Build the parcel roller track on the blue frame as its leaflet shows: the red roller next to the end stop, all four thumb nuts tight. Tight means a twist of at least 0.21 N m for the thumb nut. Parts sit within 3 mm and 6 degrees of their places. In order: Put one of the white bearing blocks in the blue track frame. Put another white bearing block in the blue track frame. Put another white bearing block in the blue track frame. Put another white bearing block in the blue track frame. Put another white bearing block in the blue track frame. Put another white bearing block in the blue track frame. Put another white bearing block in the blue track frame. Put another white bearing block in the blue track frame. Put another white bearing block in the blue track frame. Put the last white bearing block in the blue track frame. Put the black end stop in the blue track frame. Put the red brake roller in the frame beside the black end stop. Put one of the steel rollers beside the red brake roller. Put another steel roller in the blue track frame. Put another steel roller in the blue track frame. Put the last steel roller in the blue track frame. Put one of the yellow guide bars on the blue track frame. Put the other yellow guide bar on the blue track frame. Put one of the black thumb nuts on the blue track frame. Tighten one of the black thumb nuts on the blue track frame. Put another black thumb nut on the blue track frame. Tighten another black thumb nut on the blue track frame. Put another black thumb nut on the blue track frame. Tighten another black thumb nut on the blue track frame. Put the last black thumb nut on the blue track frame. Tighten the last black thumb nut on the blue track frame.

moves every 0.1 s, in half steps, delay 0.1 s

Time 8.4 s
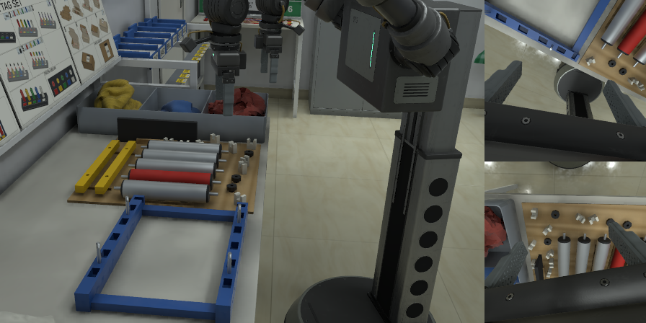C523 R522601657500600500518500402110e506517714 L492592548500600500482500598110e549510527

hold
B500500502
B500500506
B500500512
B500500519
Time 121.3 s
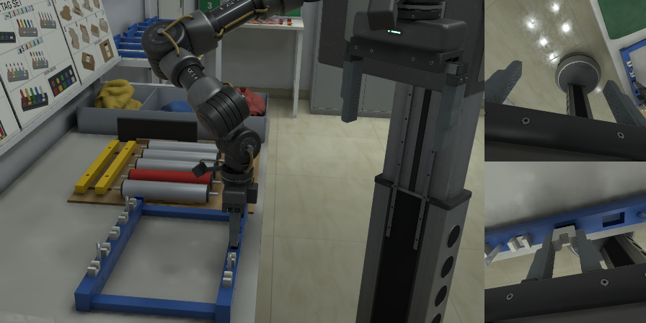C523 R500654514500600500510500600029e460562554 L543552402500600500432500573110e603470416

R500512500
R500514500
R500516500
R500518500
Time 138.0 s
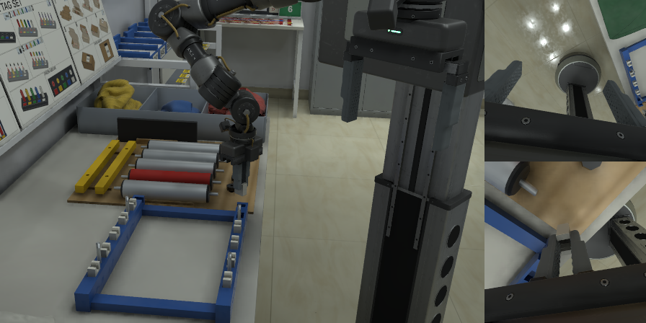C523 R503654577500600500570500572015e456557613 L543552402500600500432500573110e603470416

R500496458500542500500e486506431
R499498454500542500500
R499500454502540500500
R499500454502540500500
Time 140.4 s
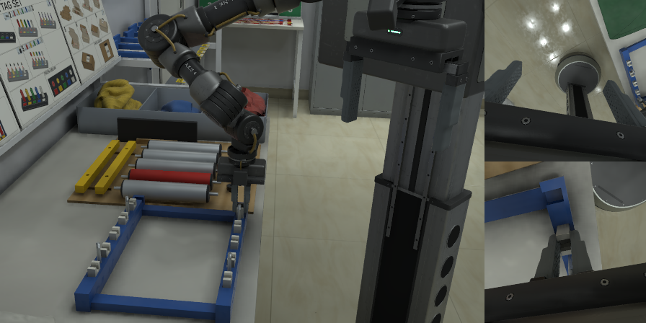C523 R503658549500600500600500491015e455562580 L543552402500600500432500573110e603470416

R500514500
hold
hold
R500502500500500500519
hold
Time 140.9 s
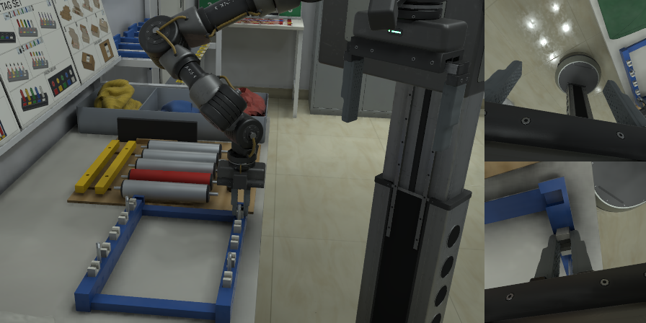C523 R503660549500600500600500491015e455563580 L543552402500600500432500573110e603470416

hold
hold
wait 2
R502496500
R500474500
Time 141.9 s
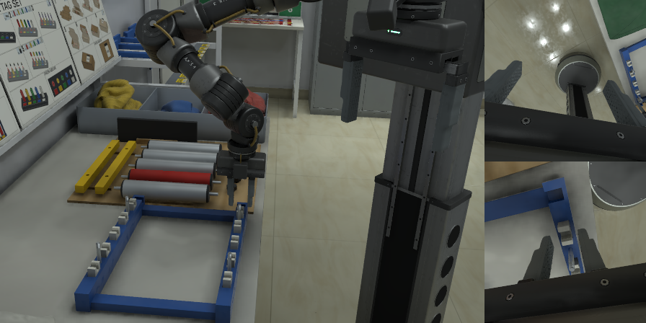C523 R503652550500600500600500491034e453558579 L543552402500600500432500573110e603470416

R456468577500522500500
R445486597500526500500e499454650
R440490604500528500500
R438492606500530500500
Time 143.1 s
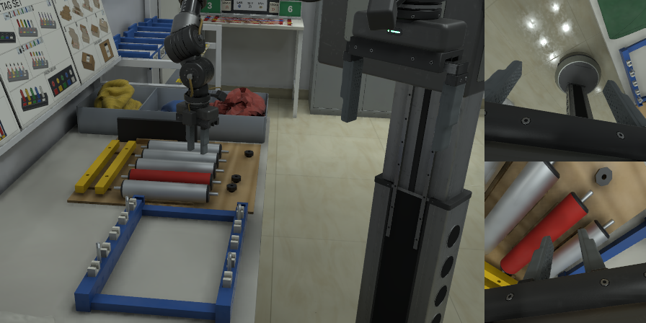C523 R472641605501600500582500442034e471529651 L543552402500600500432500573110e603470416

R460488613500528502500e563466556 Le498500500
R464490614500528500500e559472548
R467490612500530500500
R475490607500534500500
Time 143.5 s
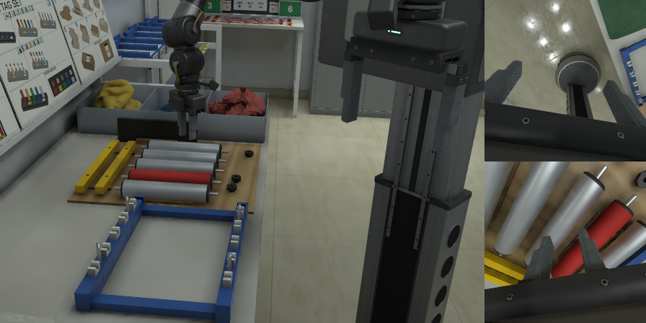C523 R463638627500600500569500428034e483521662 L543552402500600500432500573110e603470416

R478490598500538500500
R481490594500542500500
R483490593502542500500
R486488597502542502500e531494518
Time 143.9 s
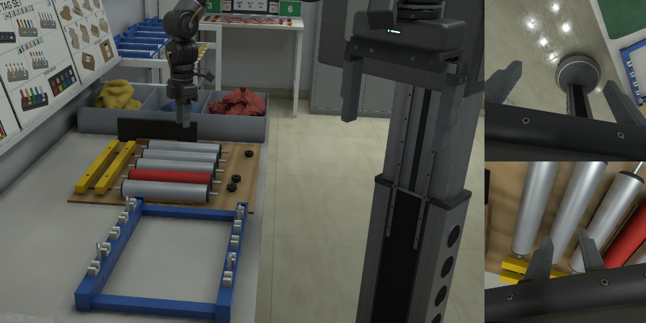C523 R458636650500600499545499411034e492517668 L543552402500600500432500573110e603470416

R488488597500540502500
R490488598500542500500
R492490600500542500500
R494490596502540500500
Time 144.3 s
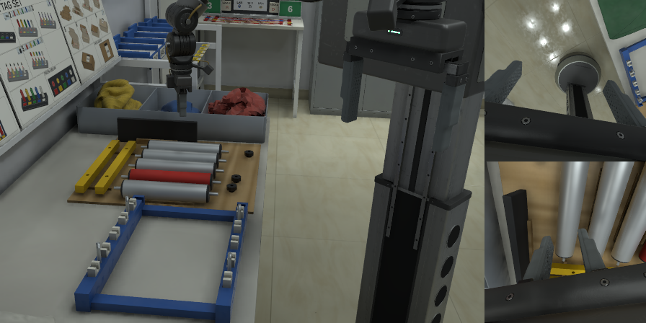C523 R456634667500600500522500402034e495516670 L543552402500600500432500573110e603470416

R497490589502536500500
R498490571500528500500
R499494551500520502500
R500496528
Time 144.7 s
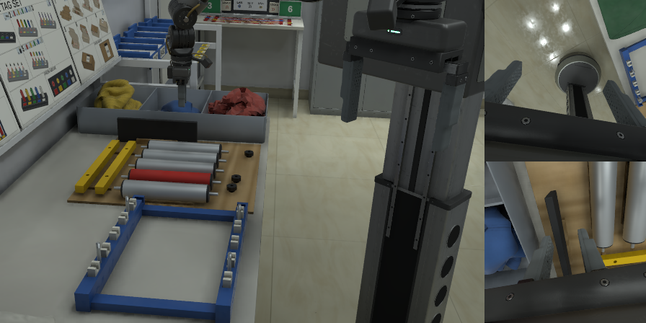C523 R455632685500600499496499400034e497517671 L543552402500600500432500573110e603470416

R500498512502504500500
hold
R500500498500500500500
hold
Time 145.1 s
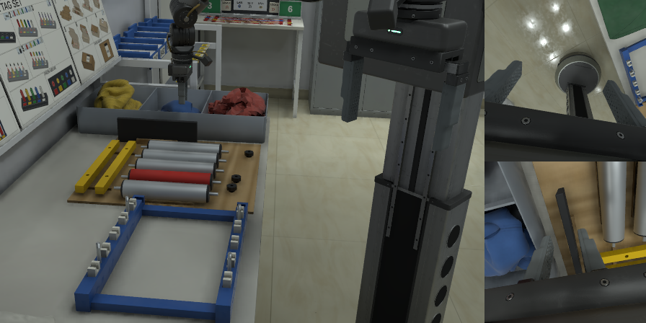C523 R455632688500600500492500400034e496517670 L543552402500600500432500573110e603470416

hold
R500504500 L500504500
R500518500e502520502 L500518500e500516500
R500534498e502538502 L500534500e500534500
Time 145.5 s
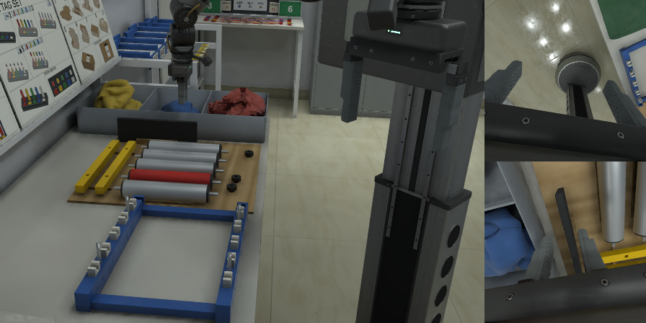C523 R455633688500600500492500400034e496519670 L543552402500600500432500573110e603471416

R500544500e502548502 L500546500e502546500
R500542500e502544500 L500542500e500544502
R500530500e500532500 L500530500e500532502
hold
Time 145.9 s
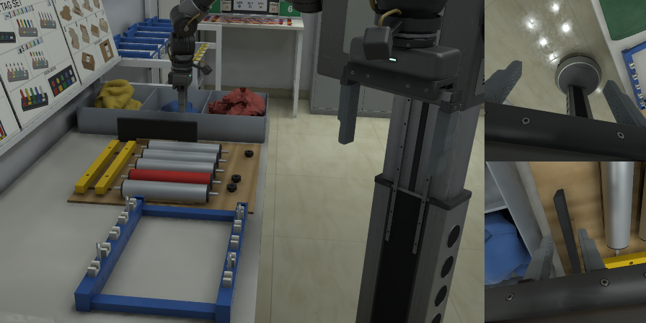C523 R455640688500600500492500400034e497526671 L543560402500600500432500573110e603478416

hold
L502500500
hold
hold
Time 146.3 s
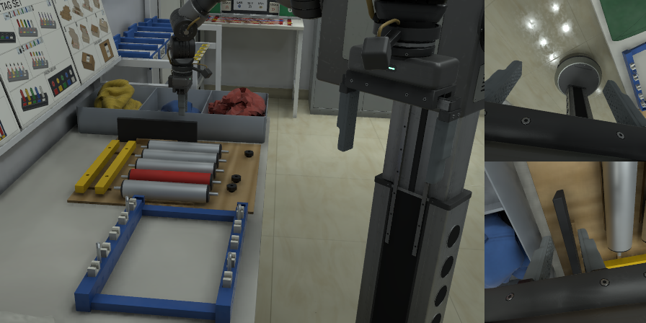C523 R455642688500600500492500400034e497527671 L543562402500600500432500573110e603480416

R476508501
R452514505
R424520505
R412524507
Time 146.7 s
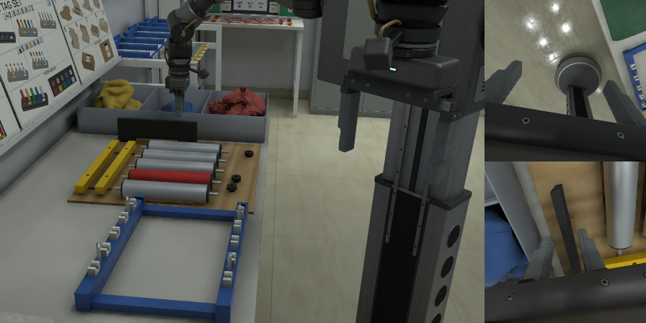C523 R451643688500600500492500400034e493530669 L543562402500600500432500573110e603480416

R418530506
R438532507
R462534503
R480536503
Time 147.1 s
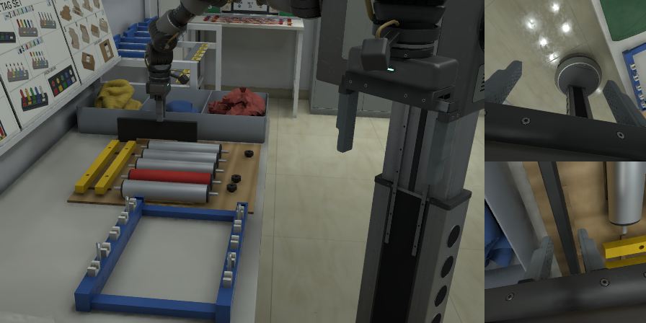C523 R435649689500600500492500400034e477538657 L543562402500600500432500573110e603480416

R496538501
R500536502
R502524502
hold
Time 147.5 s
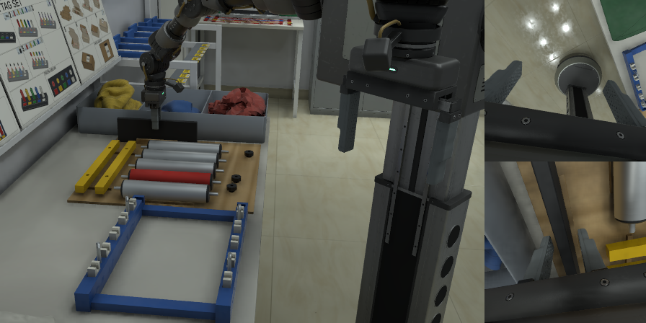C523 R432655689500600500493500400034e471546650 L543562402500600500432500573110e603480416

hold
hold
hold
hold
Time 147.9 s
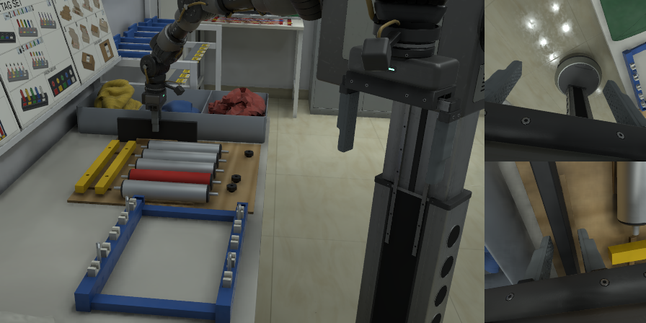C523 R433657689500600500492500400034e472547650 L543562402500600500432500573110e603480416

R500500500500500500466
hold
hold
hold
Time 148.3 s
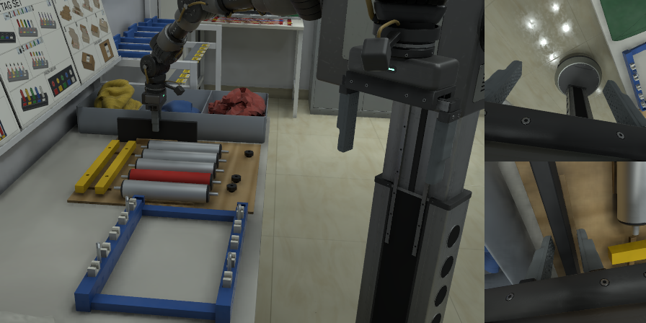C523 R432657689500600500492500400024e472547650 L543562402500600500432500573110e603480416

hold
hold
R498486500
R498466500
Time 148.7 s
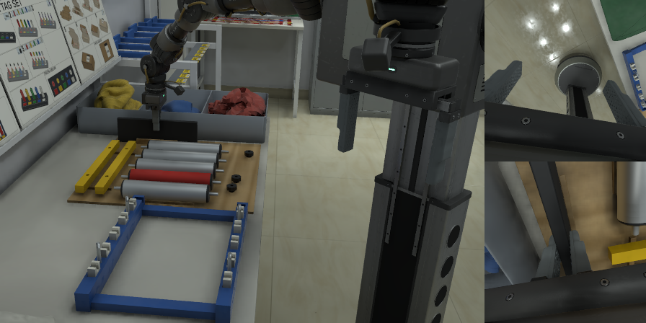C523 R433657689500600500492500400014e472547650 L543562402500600500432500573110e603480416

R500446500
R507434489500498500500
R511434478500492500500e540454543 Le502500500
R514450468500480498500
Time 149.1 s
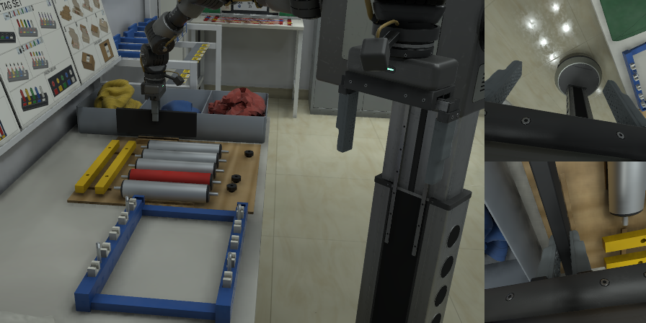C523 R432647688499600500493500400014e475539655 L543562402500600500432500573110e603480416

R513468464500468498500
R511484452500462500500
R515492447500460500500
R516494445500460500500
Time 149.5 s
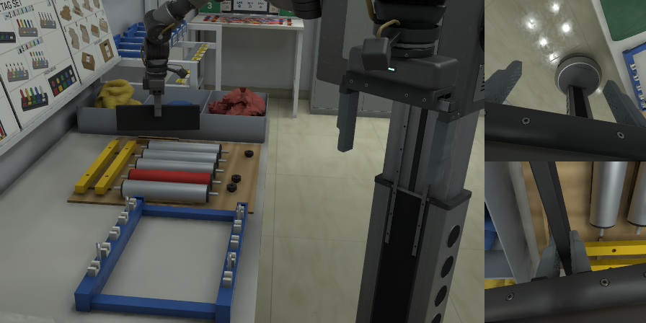C523 R435642680500600500515500401014e481532661 L543562402500600500432500573110e603480416

R518494443500460500500
R518496443500460500500
R518496443500460500500
R516496443498460500500
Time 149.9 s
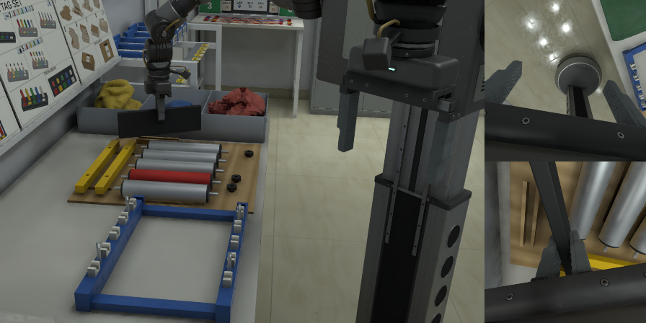C523 R439641669500600501541501409014e485529663 L543562402500600500432500573110e603480416

R516496443498460500500
R518496443500460498500
R520496443500460498500
R520496441500460500500
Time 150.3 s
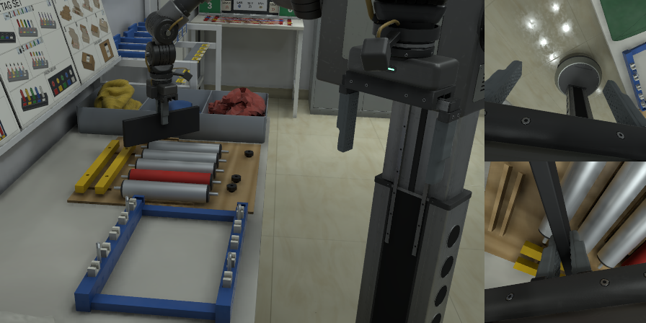C523 R442641658500600500565500424014e486527664 L543562402500600500432500573110e603480416

R520496439498460500500
R519496435498460500500
R521496434500460500500
R520496430500460500500
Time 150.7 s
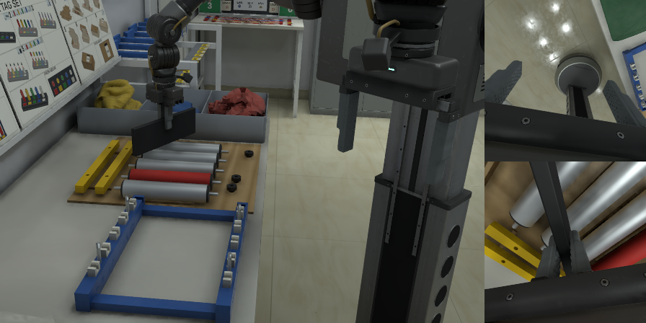C523 R446641646500600500583500445014e486526664 L543562402500600500432500573110e603480416

R522496428500460500500
R522494426500460500500
R523494424500460500500
R525494420498460498500
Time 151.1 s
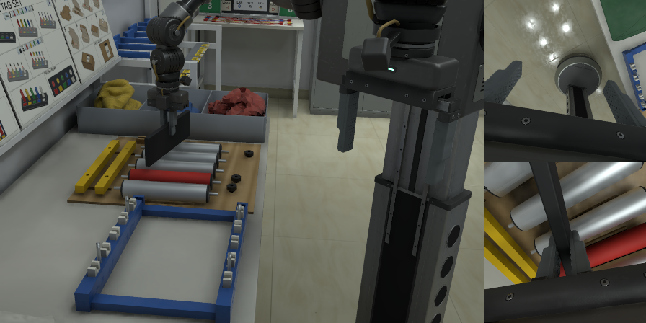C523 R450640630500600500596500473014e482528661 L543562402500600500432500573110e603480416

R525496422498458498500
R521496432500458500500
R516496445500460500500
R516496453500460500500
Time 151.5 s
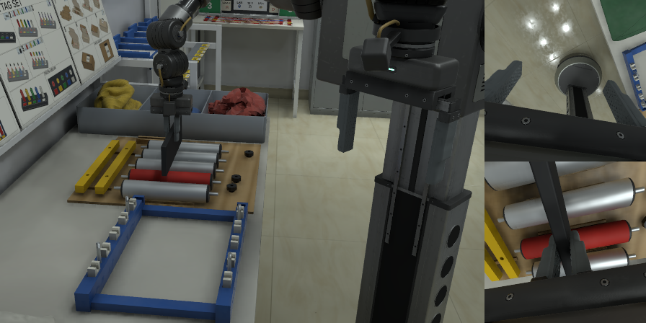C523 R454639617500600500600500502014e478531658 L543562402500600500432500573110e603480416

R514498456500460500500
R514498456500460500500
R514496456500460500500
R514496454500460500500
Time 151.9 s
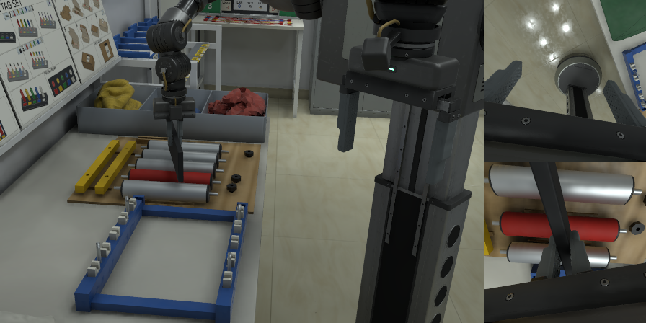C523 R457639609500600500597500525014e475533655 L543562402500600500432500573110e603480416

R513496452500460500500
R515496451500460500500
R516496453500460500500
R515496451498460500500
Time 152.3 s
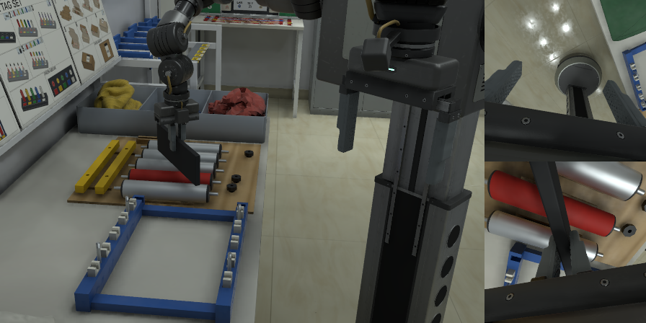C523 R460639600500600500586500551014e471536651 L543562402500600500432500573110e603480416

R515496451500460500500
R515496451500460500500
R515496449500460500500e469514456
R517496447500460500500
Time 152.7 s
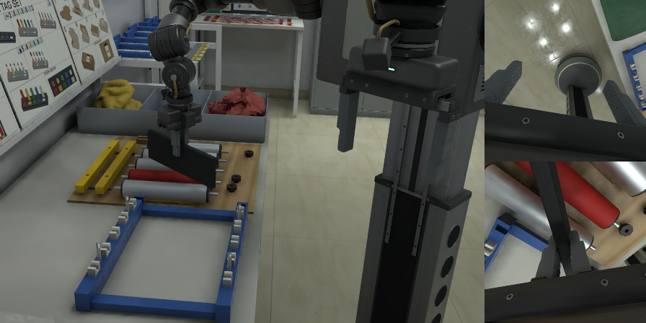C523 R463639589500600500566500575014e464541643 L543562402500600500432500573110e603480416

R515496447500460500500
R519498449500460498500
R517496447500460500500
R517496447500460500500
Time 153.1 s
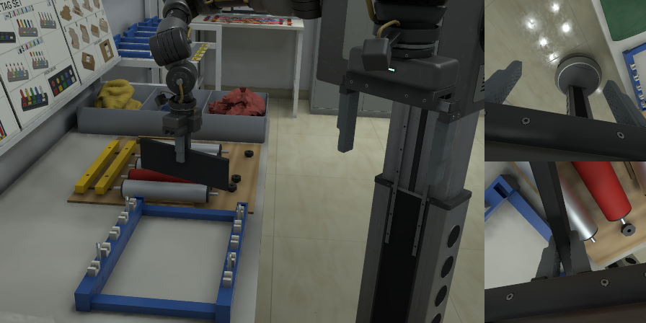C523 R466638580500600500546500589014e460543636 L543562402500600500432500573110e603480416

R517496447500460500500
R515496449500462500500
R514496454500466500500
R511496464500474500500e484506460
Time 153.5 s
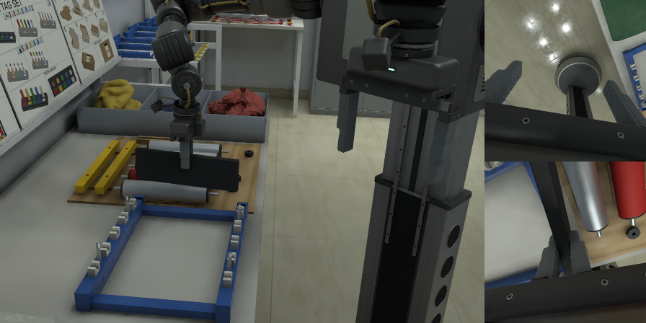C523 R469638570500600500520500598014e455547625 L543562402500600500432500573110e603480416

R509498477500484500500e488500473
R504498487498492500500e496498484
R503498495
R502498500500498500500
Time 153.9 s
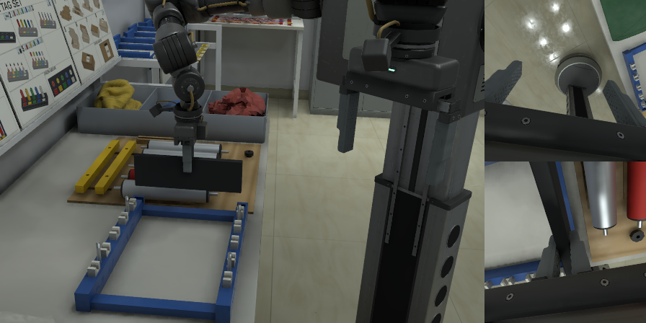C523 R470638565500600500510500600014e453548619 L543562402500600500432500573110e603480416

hold
hold
R502508498506500499500
R501518496514500500500e485510454
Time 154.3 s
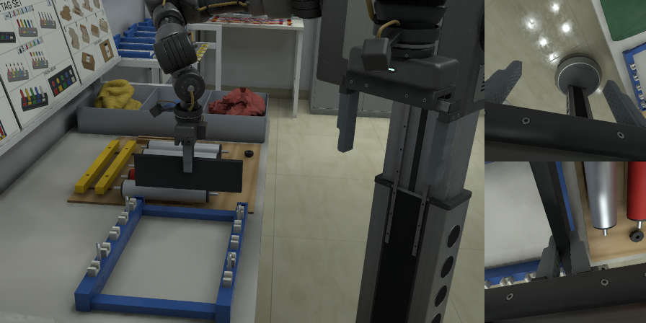C523 R470638565500600501509499600014e452548618 L543562402500600500432500573110e603480416

R501530494520500499500e480510428
R501532492520500499500e481504422
R501528492518500497500e484500432
R501520496514500498500e490502447
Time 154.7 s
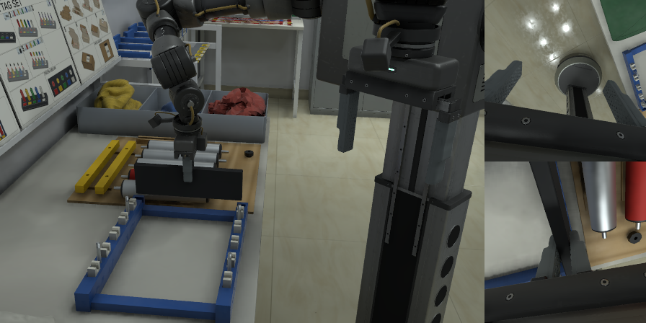C523 R470644564501599513509487599014e449550607 L543562402500600500432500573110e603480416

R500514498e495502468
R500512500e497498482
R500506498e498492486
R501502494498500500500e499494490
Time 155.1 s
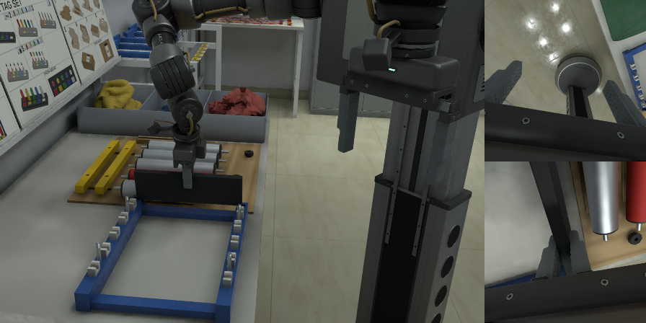C523 R470648563502598517509483598014e448550599 L543562402500600500432500573110e603480416

R502500498490500501500e503494520
R503504506480500503500
R501506510474500502500
R502508512474500502500
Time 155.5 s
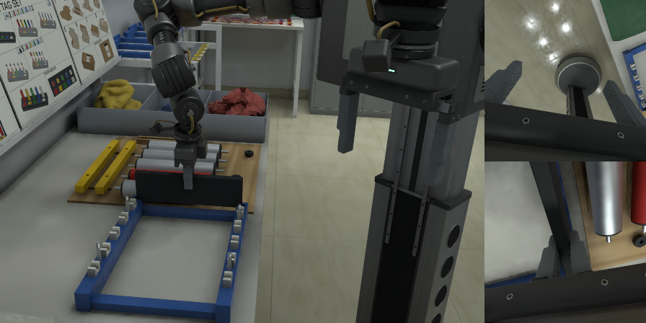C523 R471649564501600509509491599014e449549603 L543562402500600500432500573110e603480416

R499510508
R501512504494500501500
R500510500
R502508500
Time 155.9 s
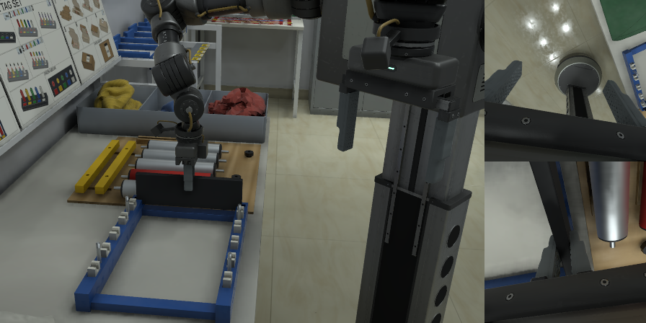C523 R470651565500600500509500600014e451549614 L543562402500600500432500573110e603480416

hold
hold
hold
R500502500
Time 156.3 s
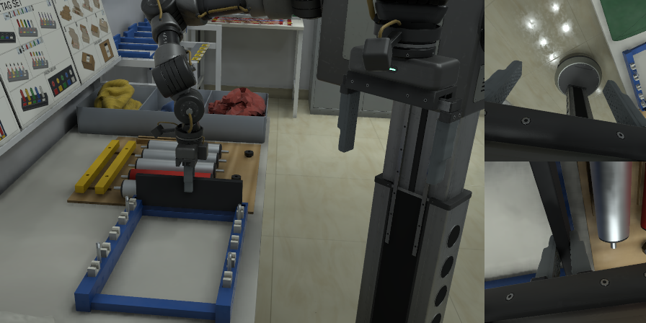C523 R470652565500600500509500600014e451550614 L543562402500600500432500573110e603480416

hold
R500504500500500500540
R500504500500500500540
R500504500500500500540
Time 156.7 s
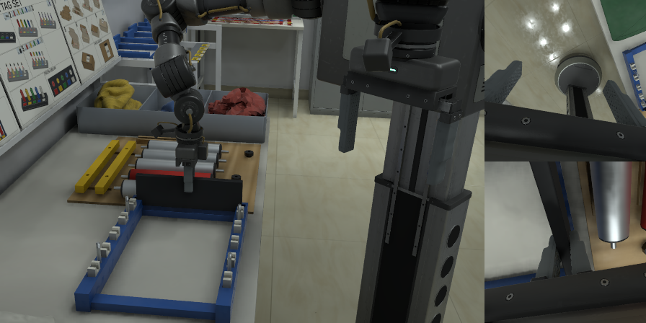C523 R470652565500600500509500600015e451550614 L543562402500600500432500573110e603480416

R500502500500500500540
hold
hold
hold
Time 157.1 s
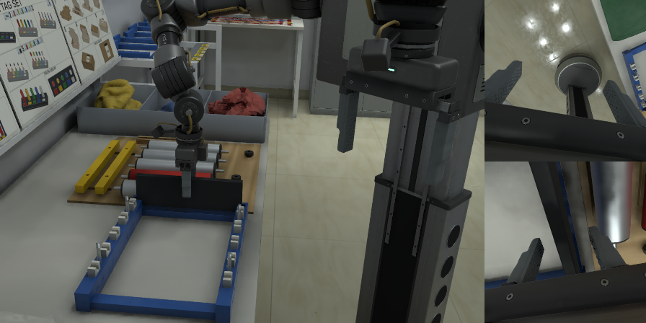C523 R470652565500600500509500600062e451550614 L543562402500600500432500573110e603480416

hold
R498486502
R497462505
R486440518
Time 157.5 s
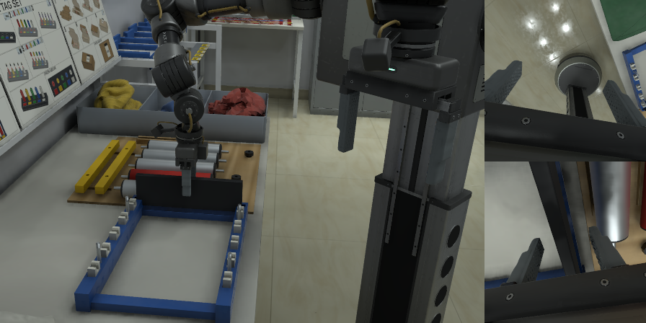C523 R470649566500600500509500600062e451548615 L543562402500600500432500573110e603480416

R473428536
R454434559
R440452575
R432476587500498500500
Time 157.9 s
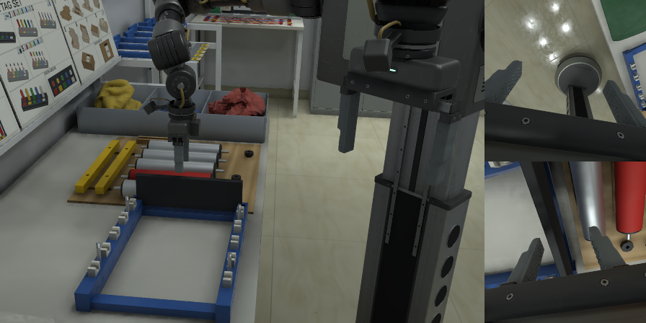C523 R464637573500600500509500600062e454542625 L543562402500600500432500573110e603480416

R426494591
R424506592
R428518591
R433530584
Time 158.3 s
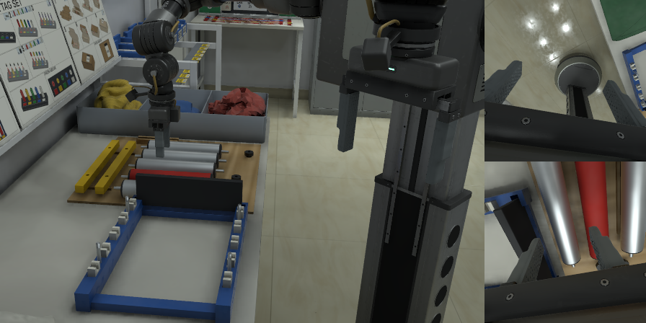C523 R449637591500600499508501600062e463538641 L543562402500600500432500573110e603480416

R440544573
R455552555
R474550532
R490534512500498500500
